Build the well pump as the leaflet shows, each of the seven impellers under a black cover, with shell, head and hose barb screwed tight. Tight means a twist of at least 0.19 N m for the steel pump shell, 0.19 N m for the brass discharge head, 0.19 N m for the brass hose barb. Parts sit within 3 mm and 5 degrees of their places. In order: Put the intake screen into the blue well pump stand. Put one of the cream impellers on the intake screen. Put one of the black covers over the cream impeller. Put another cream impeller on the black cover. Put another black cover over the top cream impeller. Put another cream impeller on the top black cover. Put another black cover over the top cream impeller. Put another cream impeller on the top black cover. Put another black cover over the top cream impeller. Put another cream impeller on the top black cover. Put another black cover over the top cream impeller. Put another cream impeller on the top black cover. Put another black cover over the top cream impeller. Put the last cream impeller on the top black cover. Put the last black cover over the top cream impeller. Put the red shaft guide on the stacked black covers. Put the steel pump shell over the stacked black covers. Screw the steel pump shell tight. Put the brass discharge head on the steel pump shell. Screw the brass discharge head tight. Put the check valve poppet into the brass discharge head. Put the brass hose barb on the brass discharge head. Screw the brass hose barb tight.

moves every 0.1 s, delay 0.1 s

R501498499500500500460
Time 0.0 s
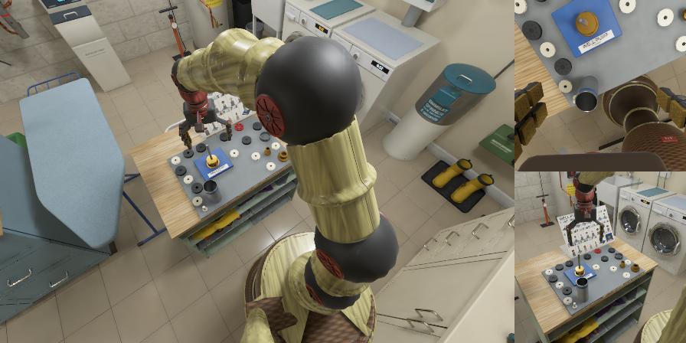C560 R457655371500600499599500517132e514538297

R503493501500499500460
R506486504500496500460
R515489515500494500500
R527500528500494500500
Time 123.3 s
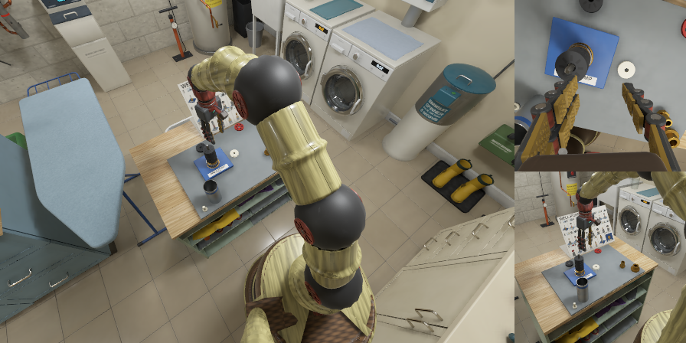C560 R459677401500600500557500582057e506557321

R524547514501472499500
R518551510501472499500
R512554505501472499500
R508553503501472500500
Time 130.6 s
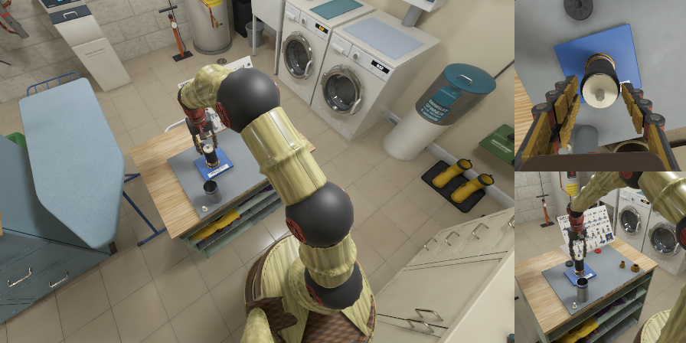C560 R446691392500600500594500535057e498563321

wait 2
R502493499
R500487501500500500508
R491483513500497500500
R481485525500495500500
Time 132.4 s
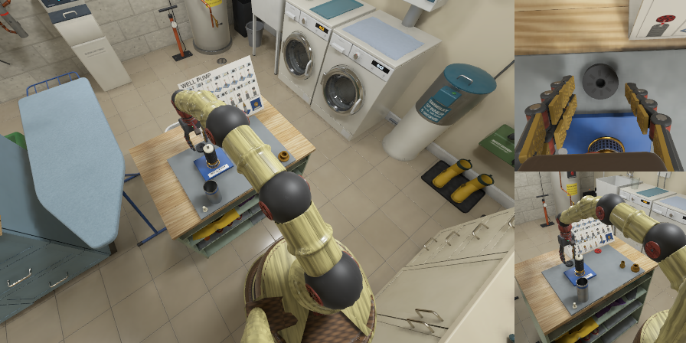C560 R427716417500600500582500557065e484600340

hold
hold
R501503499
R501509499
R501515499
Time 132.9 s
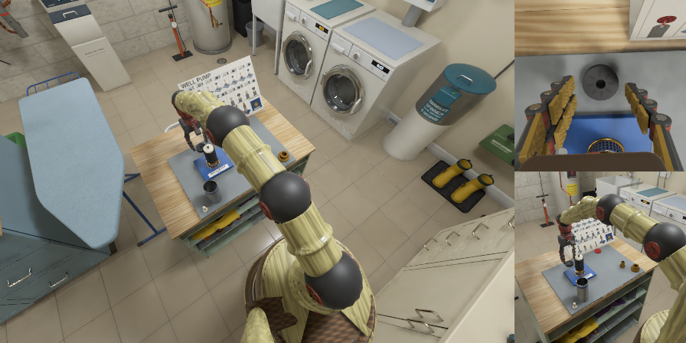C560 R427717417500600500582500557065e483601340

R501516500
R502512500
R502506499
R501500499
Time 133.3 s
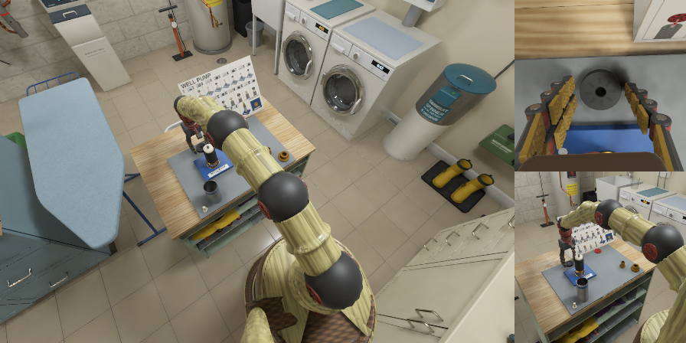C560 R427724417500600500582500557065e483606341

hold
R501498499
R501499499500500500478
hold
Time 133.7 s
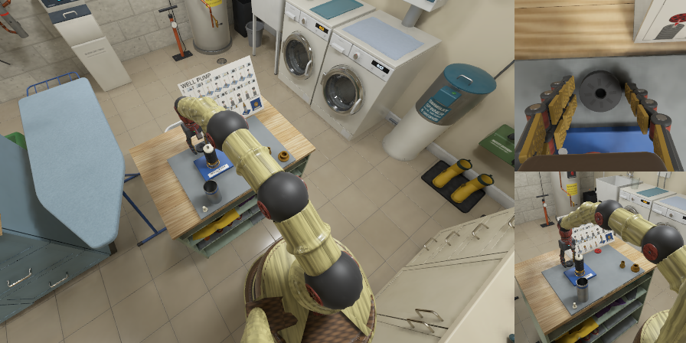C560 R427725417500600500582500557065e483606342

hold
R502497499
hold
hold
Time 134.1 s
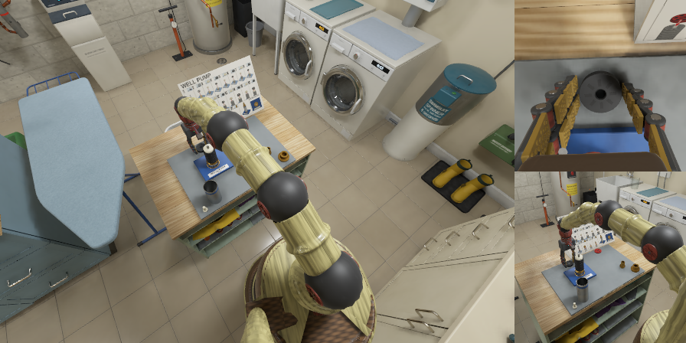C560 R427725417500600500582500557057e483606342

hold
hold
hold
hold
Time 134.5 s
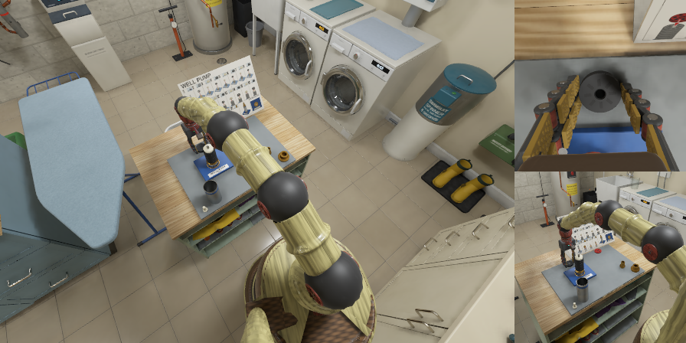C560 R427725418500600500582500557052e483606342

hold
hold
R501493499
R501486498
R502471497
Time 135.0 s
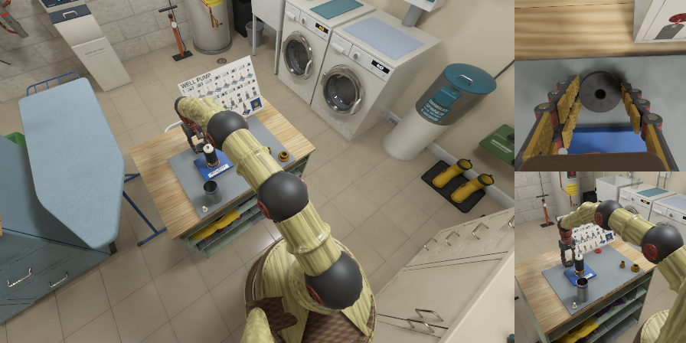C560 R427724417500600500582500557052e483606342

R504458495
R507448492
R510445488
R514446484
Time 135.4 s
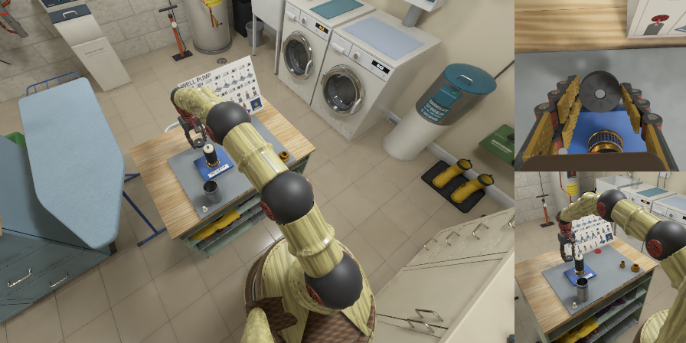C560 R428710416500600501582500557052e485594338

R517448480
R520452475
R523455471
R527462466
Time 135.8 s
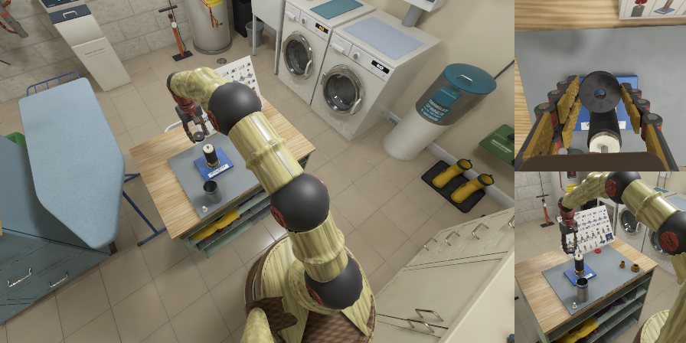C560 R434689408499600501582500557052e491575330

R528470464
R524488469
R517504478
R510511488
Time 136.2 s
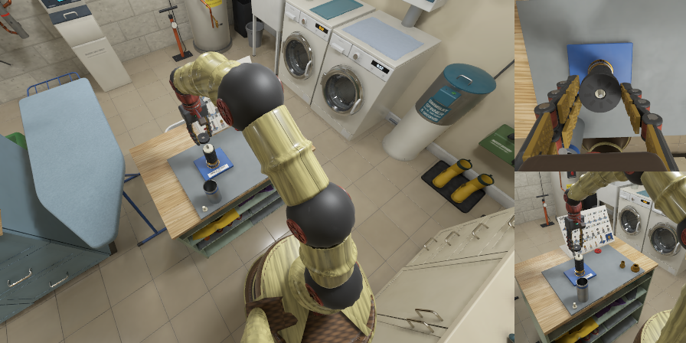C560 R443677396499600501582500557052e499559319

R503506497
R501501499
hold
hold
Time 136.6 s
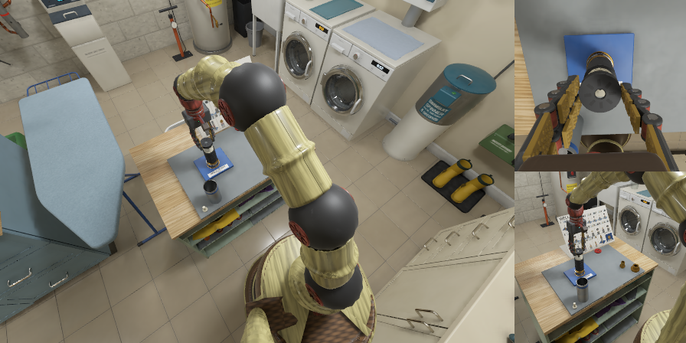C560 R445681392500600500582500557052e500559318

hold
R502502499
R501506500
R501507500
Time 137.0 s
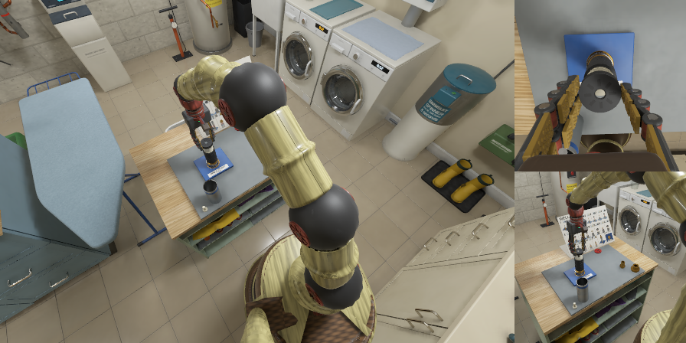C560 R445681392500600500582500557052e500559319

R501505500
R502505499
R502505499
R501508499
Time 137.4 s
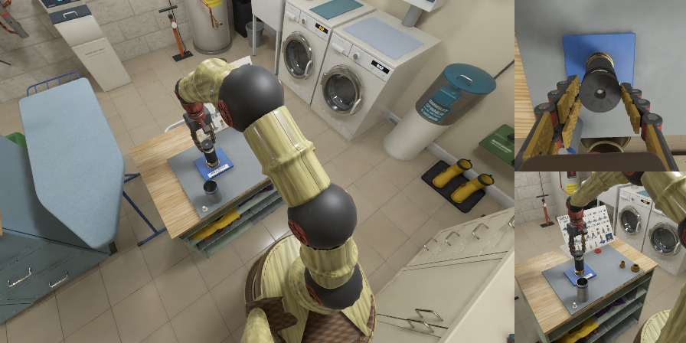C560 R446685392500600500582500557052e499560319

R501511499
R501511499
R501506499500500500513
R501501499
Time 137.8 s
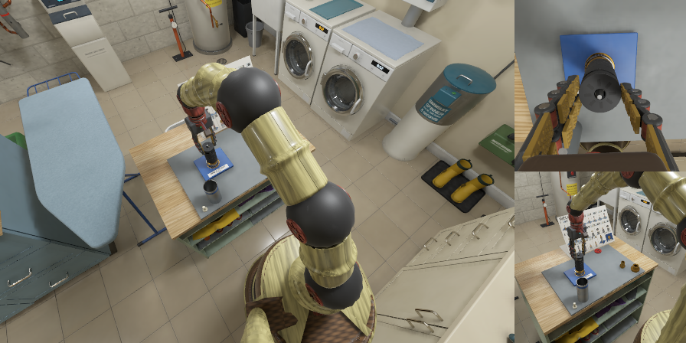C560 R446689392500600500582500557052e498563321

hold
hold
hold
hold
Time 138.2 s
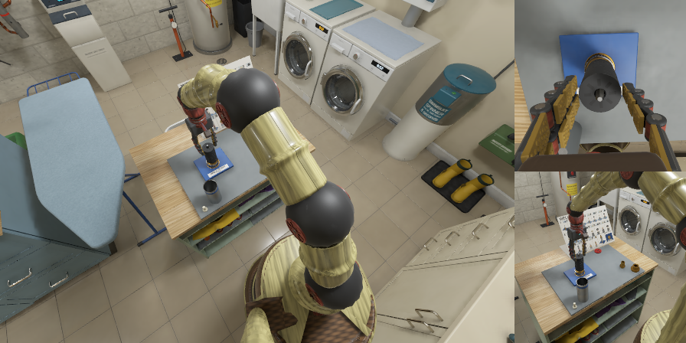C560 R446690392500600500582500557061e498563321

hold
hold
R501494499
R502489499
R502480499
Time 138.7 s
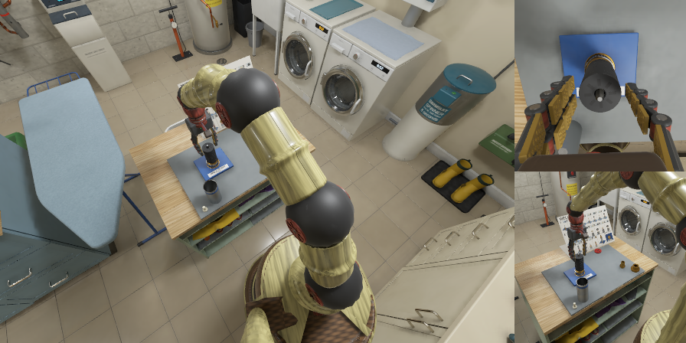C560 R446690392500600500582500557065e498563321

R503473502
R509474516
R517481532
R524495543
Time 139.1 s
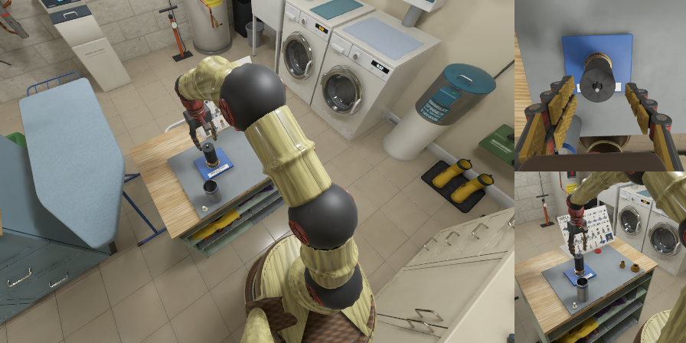C560 R447681395500600500582500557065e500560320

R525505547
R525513545
R524514544
R524517543
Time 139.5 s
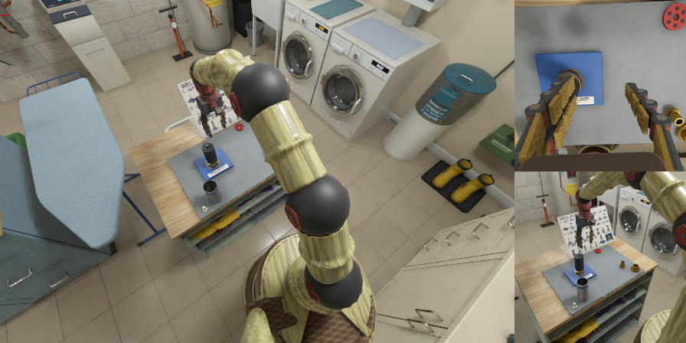C560 R456682414500600499582501557065e503567331

R523519543
R523522543
R522525541
R521529539
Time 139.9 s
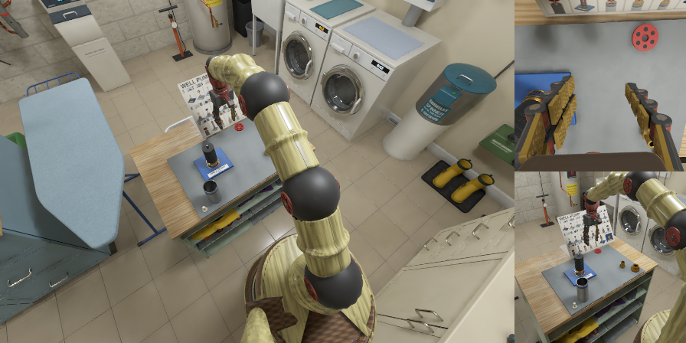C560 R465691432500600499582501557065e506581343

R520532537
R518535534
R516538529
R511536518
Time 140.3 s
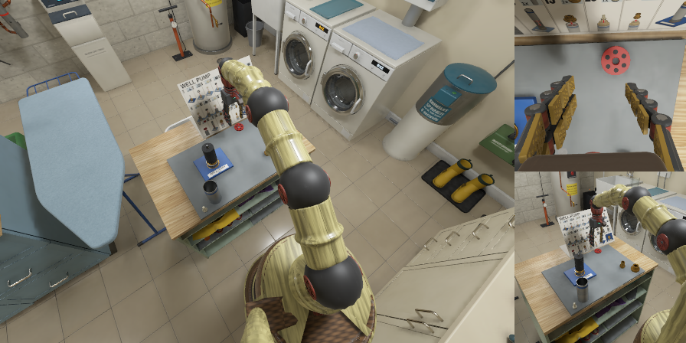C560 R474704448500600499582501557065e508600354

R506530509
R502517502
R501507499502500500500
R501501498
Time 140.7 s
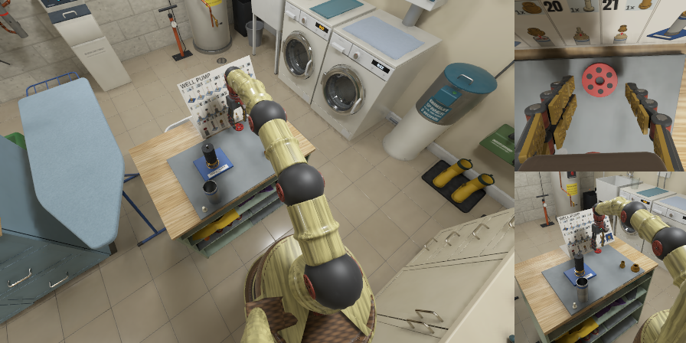C560 R476717453500600499582501557065e509614358

hold
hold
hold
R500502500
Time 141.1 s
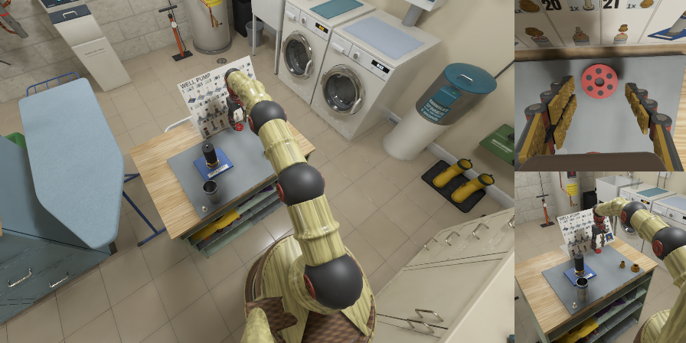C560 R476718453500600500582500557065e509614359

R499506501
R500512500
R501513500
R502511498
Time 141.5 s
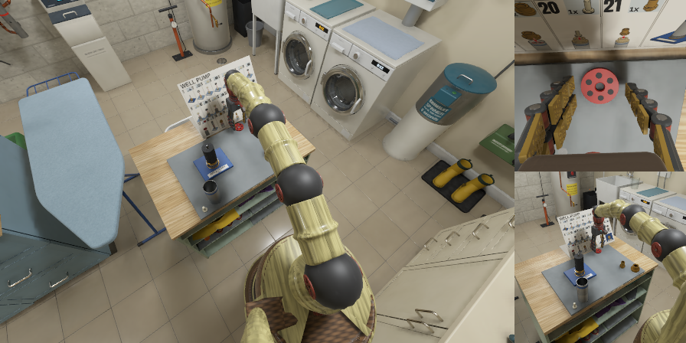C560 R476721454500600500582500557065e509617359

R501506498
hold
hold
R502498498500500500478
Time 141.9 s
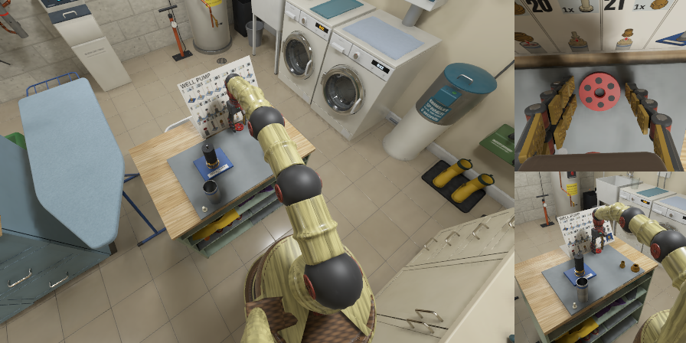C560 R476725454500600500582500557065e509620360

hold
hold
hold
hold
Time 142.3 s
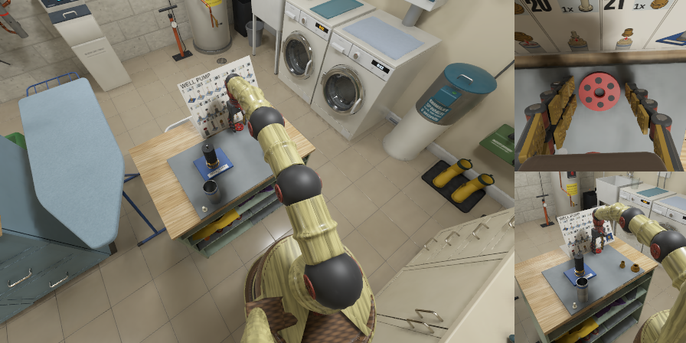C560 R476725454500600500582500557065e509620360

hold
hold
hold
hold
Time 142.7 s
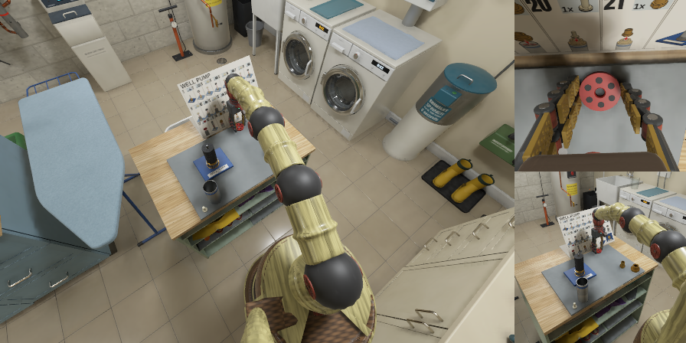C560 R476725454500600500582500557052e509620360

hold
hold
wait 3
R501498497
hold
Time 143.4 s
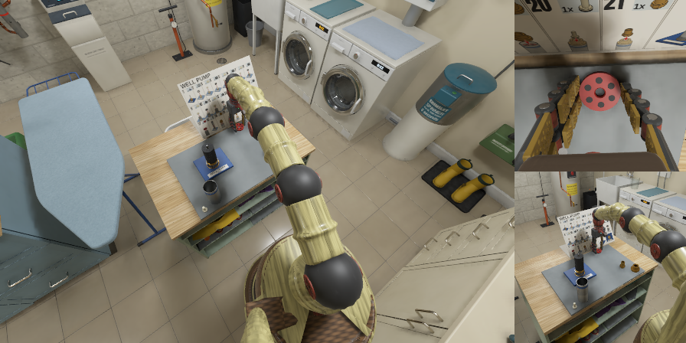C560 R476725454500600500582500557051e509620360

hold
hold
R502493498
R501487496
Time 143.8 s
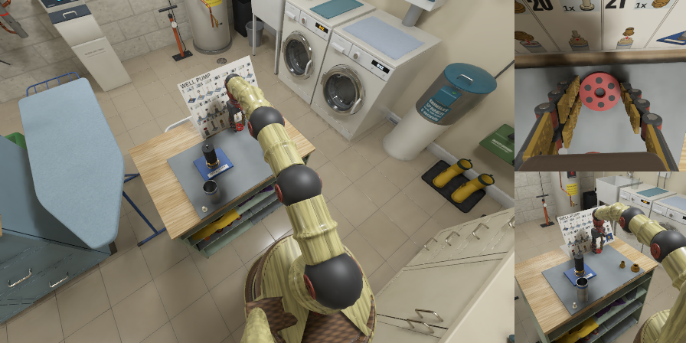C560 R476725454500600500582500557051e509620360

R496475487
R490466476
R486459467
R484458461
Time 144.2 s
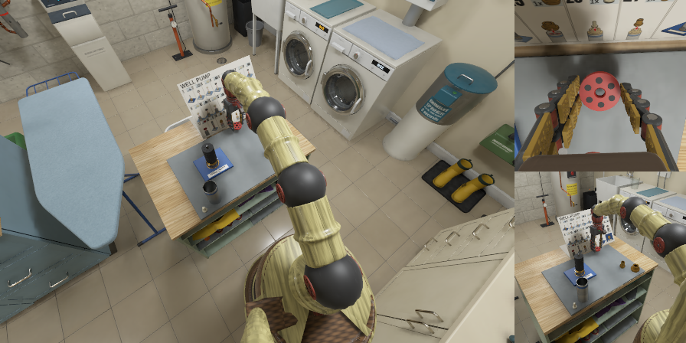C560 R473715447500600501582499557051e508608356

R483460459
R482461460
R482463459
R482463459
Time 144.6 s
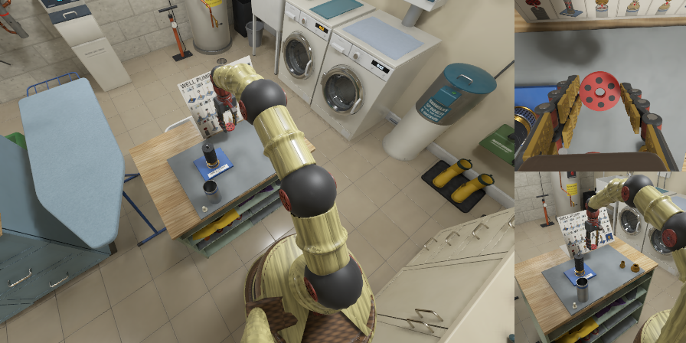C560 R465699432500600501582499557051e505586345

R481464457
R480465456
R480467455
R480469455499500501500
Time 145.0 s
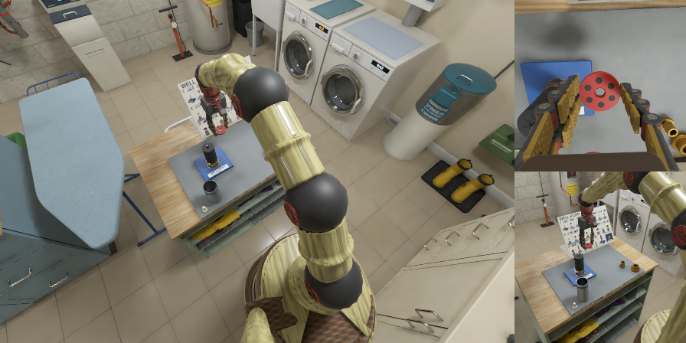C560 R457685414500600501582499557051e503570333

R479474453
R479481454
R483496463
R489511476
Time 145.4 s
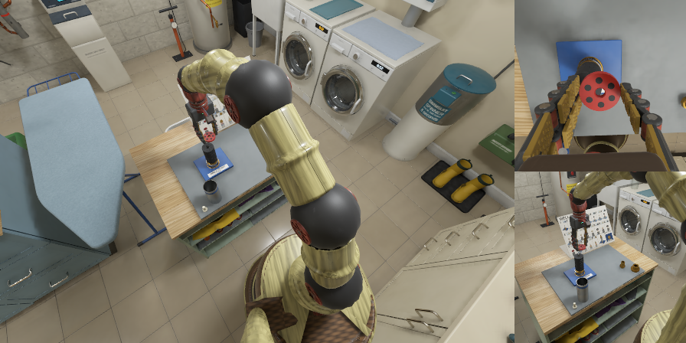C560 R449677398499600501582500557051e502558320

R496515489
R499508497
hold
hold
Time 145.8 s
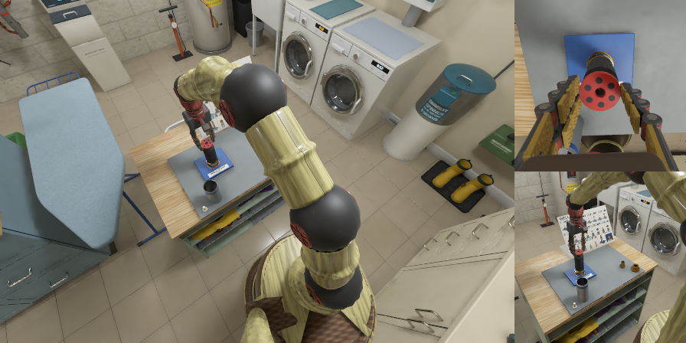C560 R446682392500600500582500557051e500559318

hold
hold
hold
hold
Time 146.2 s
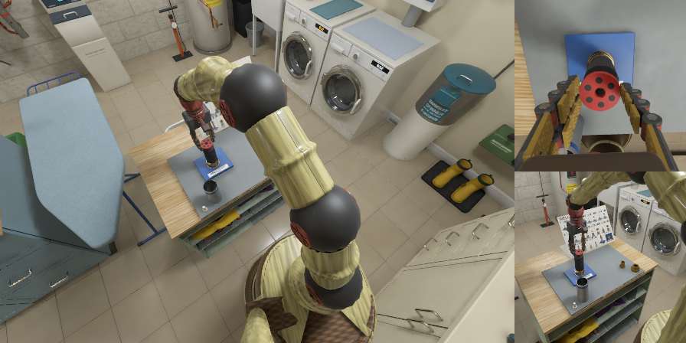C560 R445681392500600500582500557051e500559318

R502498500
R502498500
hold
hold
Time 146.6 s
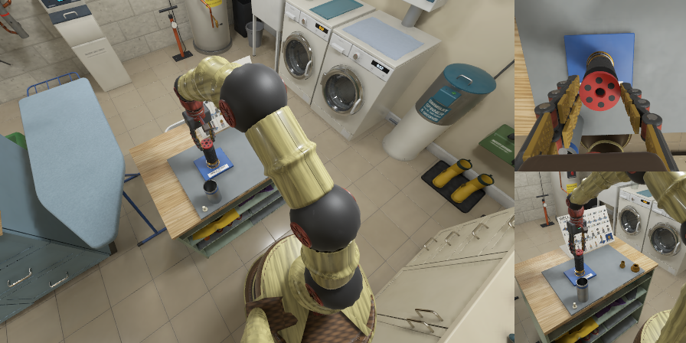C560 R446681392500600500582500557051e500559318

R501502500
R501506501
R501507500
R501505500
R501504499
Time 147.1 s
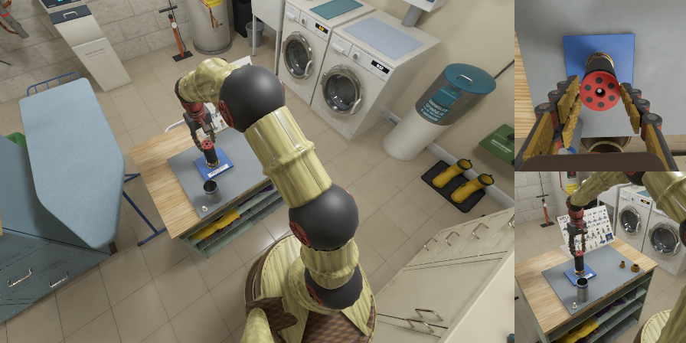C560 R445683393500600500582500557051e499560319

R501505499
R501505499
R501504499500500500513
hold
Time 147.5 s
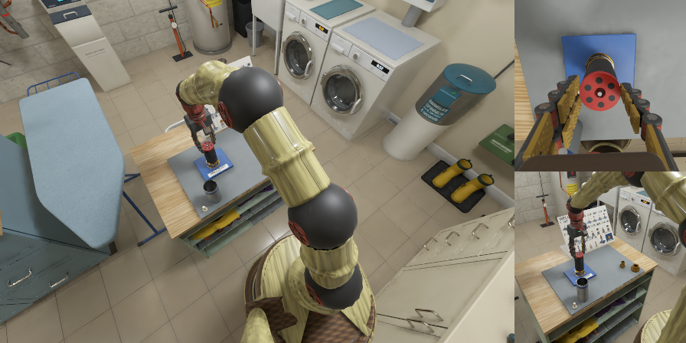C560 R445687393500600500582500557051e499561320

hold
hold
hold
hold
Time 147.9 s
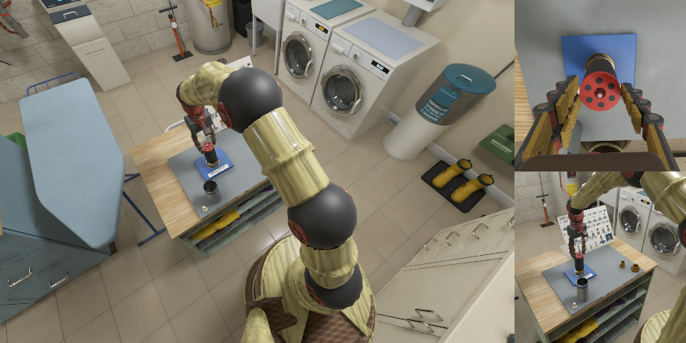C560 R445687393500600500582500557057e499562320

hold
hold
R502494499
R502489496500500500508
R504479483
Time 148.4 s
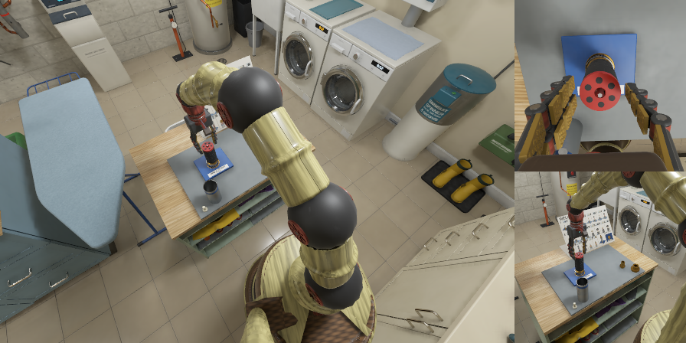C560 R445687393500600500582500557065e499561320

R506474466
R507478453
R508489446
R509499446
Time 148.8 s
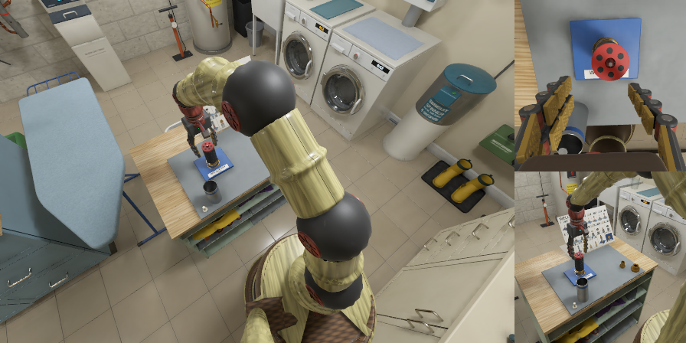C560 R447679381500600501582500557073e503552310

R509504446
R509508447
R508510448
R507513458
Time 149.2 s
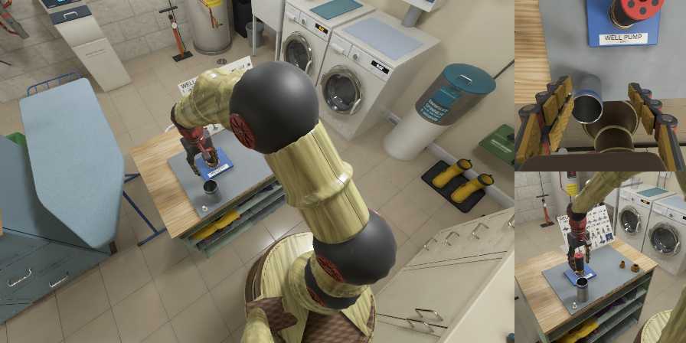C560 R450680362500600501583500556073e507545298

R505514471
R503511486
R502506495
R501501499
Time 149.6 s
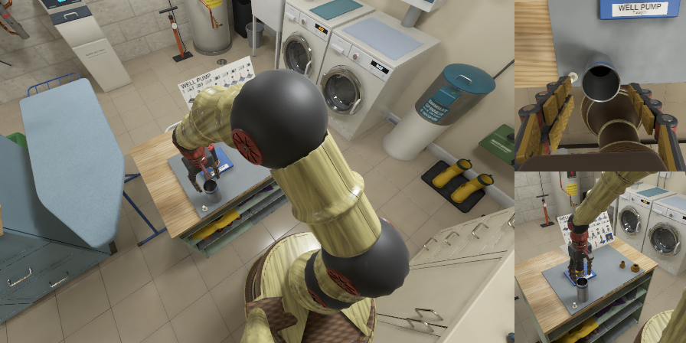C560 R452686347500600501582499557073e507544294

hold
hold
hold
hold
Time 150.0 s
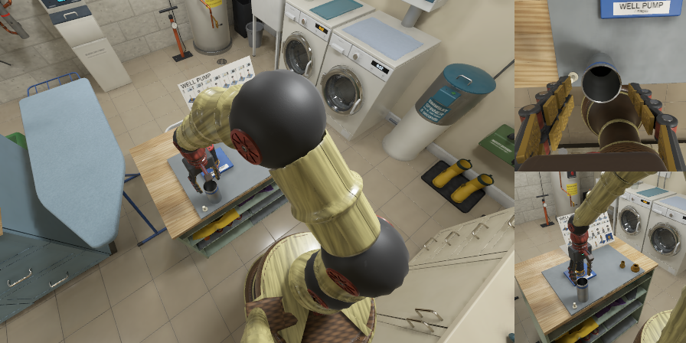C560 R452687346500600500583500556073e507545293

R501508500
R502517500
R502524500
R501523500
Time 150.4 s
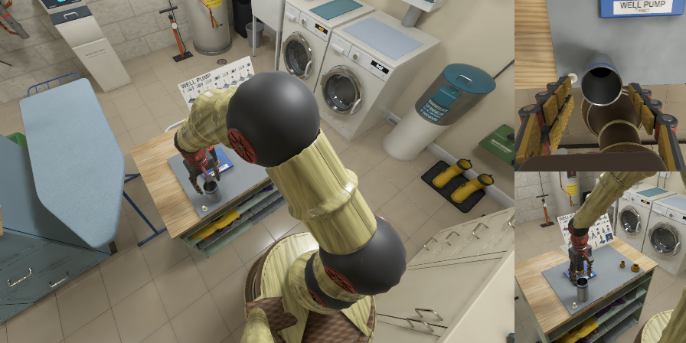C560 R452691346500600500583500556073e505546295

R502517499
R502509499
hold
hold
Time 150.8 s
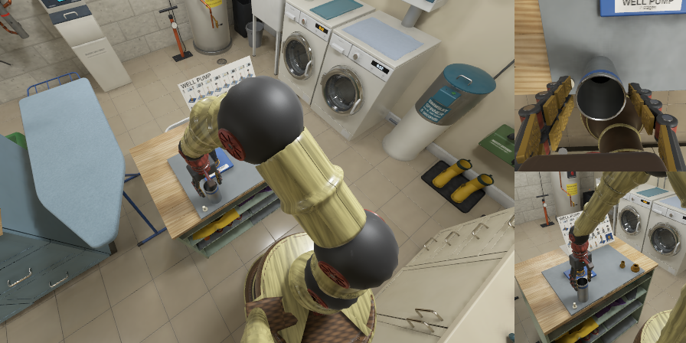C560 R452698346500600500583500556073e502550298

hold
R501498499500500500476
hold
hold
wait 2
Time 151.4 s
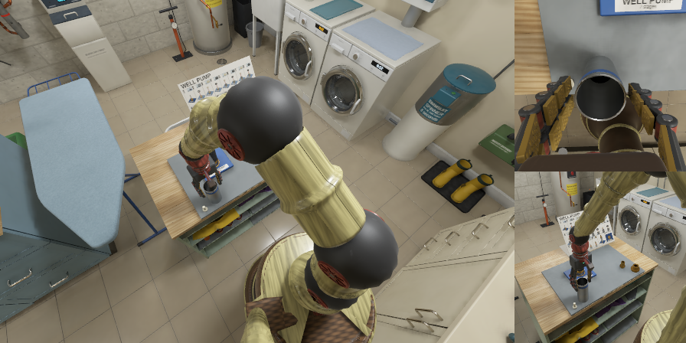C560 R452699346500600500583500556072e502550298

hold
hold
hold
hold
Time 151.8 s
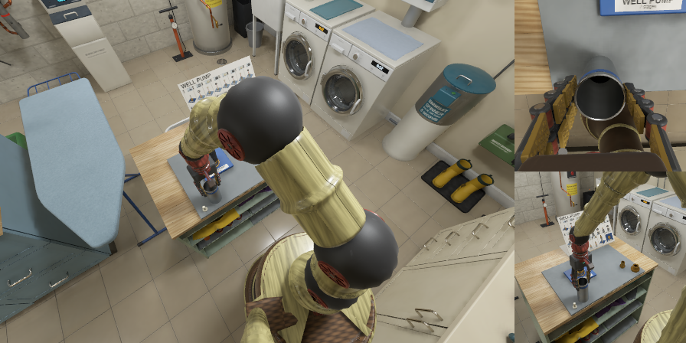C560 R452699346500600500583500556058e502550298

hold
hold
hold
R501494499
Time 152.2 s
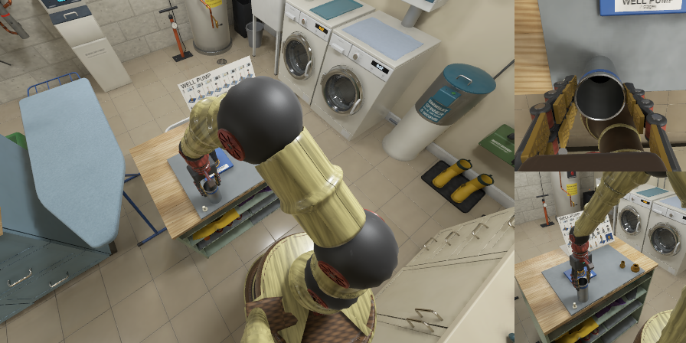C560 R452699346500600500583500556058e502550298

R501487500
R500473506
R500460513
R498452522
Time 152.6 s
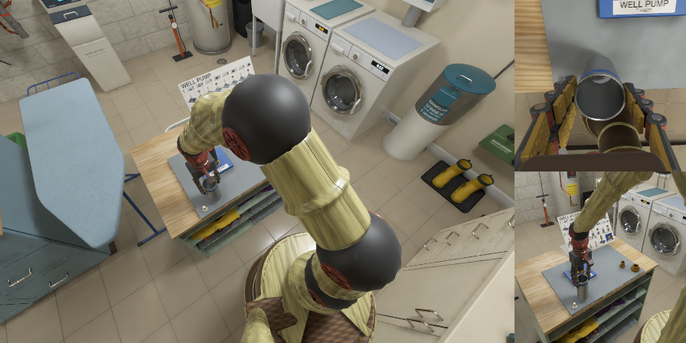C560 R452694347500600500583500557058e504548297

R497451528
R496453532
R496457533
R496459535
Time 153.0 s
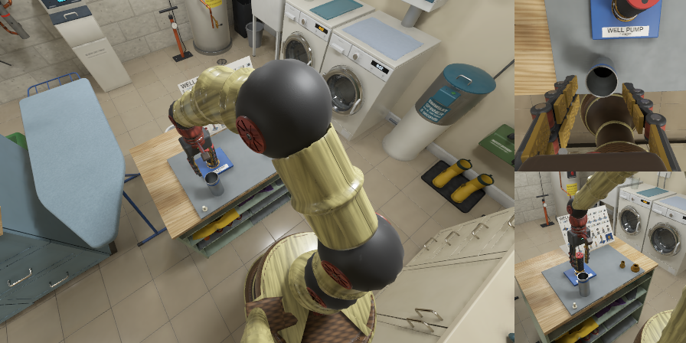C560 R450673360500600500582500557054e508543296

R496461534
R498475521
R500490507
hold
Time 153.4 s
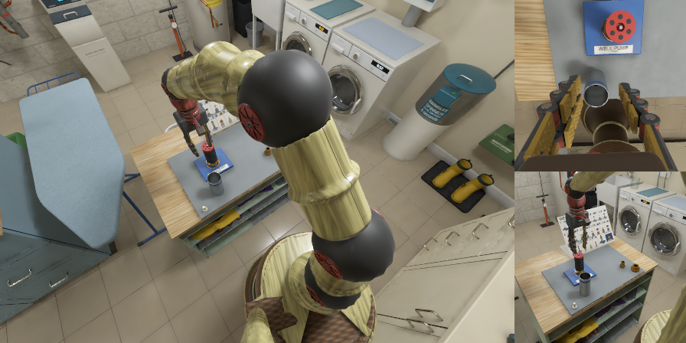C560 R449661371500600500582500557049e509543299

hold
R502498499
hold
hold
